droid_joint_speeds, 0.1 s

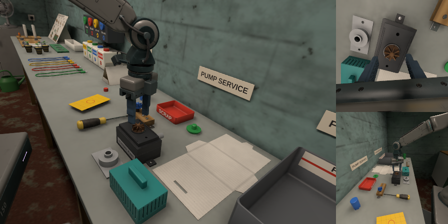R joints 4 16 5 105 -2 60 -129, 520 2 127, 0 0 -100, 76 65 0, 55. Torso joints 408. Base. Camera 403 -480 400, 35 82 -46, 93 -35 10

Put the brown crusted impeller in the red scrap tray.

[-0.01, 0.12, 0.00, 0.08, -0.02, -0.20, 0.02, 0.50, 0.000, 0.000, 0.000, 0.00]
